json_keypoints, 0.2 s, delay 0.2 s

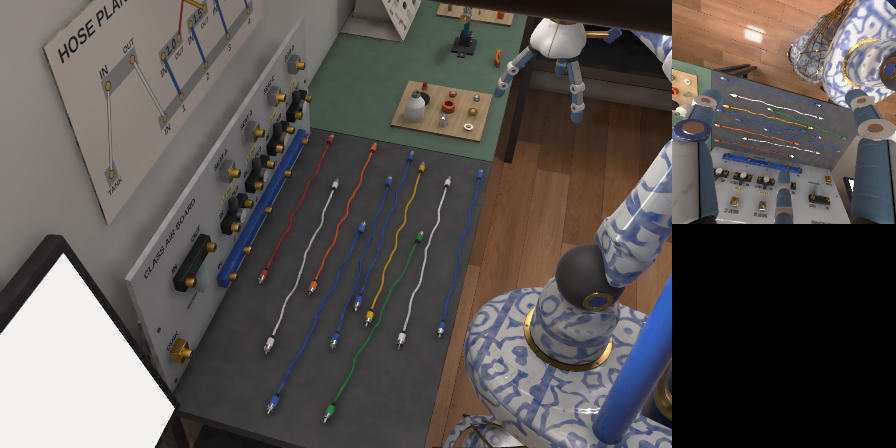R 254 -225 1281, 0 0 -100, 0 100 0, 142, tips 0 -82 147, 71 41 147, -71 41 147. Base. Camera 30 853 2029, 37 -58 -72, -85 -52 -1
{"arm": {"points": [254.4, -224.6, 1400.9, 254.4, -305.6, 1280.9, 254.5, -143.5, 1280.9], "thumb": [0.0, -81.8, 146.7], "index": [70.7, 40.8, 146.8], "middle": [-70.7, 40.8, 146.8]}, "base": [0.0, 0.0, 0.000]}

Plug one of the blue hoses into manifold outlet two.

{"arm": {"points": [262.5, -225.4, 1406.4, 268.6, -301.5, 1283.3, 272.6, -139.6, 1290.2]}}
